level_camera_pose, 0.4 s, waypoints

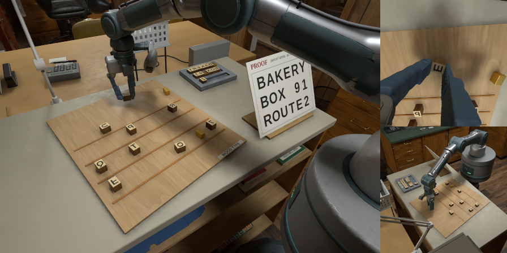R -204 472 710, 0 100 0, 92 0 38, 27. Base. Camera 514, 2 66 75, 100 -3 0
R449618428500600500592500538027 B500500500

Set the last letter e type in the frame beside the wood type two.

R456611432500600499600500496019
